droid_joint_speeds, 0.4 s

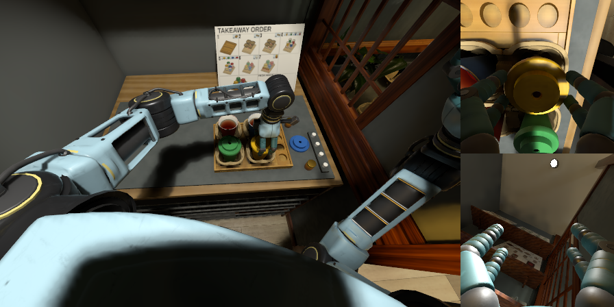R joints 7 -9 17 131 140 -52 -45, 369 -229 1410, 10 33 94, 4 -94 33, 85, tips 18 -50 131, 19 50 131, -19 50 131, -19 -50 131. L joints 68 13 -77 83 68 -94 87, 471 2 970, 0 -1 -100, -94 -35 1, 70, tips 19 43 130, 19 -44 131, -19 -46 131, -19 44 131. Torso joints 788. Base. Head 17 60. Camera 116 19 1471, 48 15 -87, 29 -96 0

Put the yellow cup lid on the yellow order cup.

[-0.01, 0.00, 0.00, 0.01, 0.00, 0.00, 0.00, 0.24, 0.000, 0.000, 0.000, 0.000, 0.000, 0.000, 0.000, 0.000, 0.000, 0.000, 0.000, 0.000, 0.00, 0.00, 0.00, 0.02, 0.00, 0.00, 0.01, 0.33, 0.002, 0.039, 0.002, -0.003, -0.052, 0.002, -0.003, -0.057, 0.002, -0.003, 0.051, 0.002, 0.001, 0.000, 0.000, 0.000, 0.00, 0.00]
